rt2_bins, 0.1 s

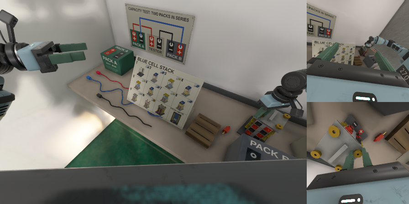R 423 -518 145, 1 0 -100, -12 99 0, 24. L 456 192 455, 32 -95 -7, -92 -33 23, 110. Base. Camera 95 -3 635, 66 -2 -75, -4 -100 0

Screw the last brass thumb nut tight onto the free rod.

0 128 128 128 129 129 88 208 128 128 128 128 128 128 0 128 128 128
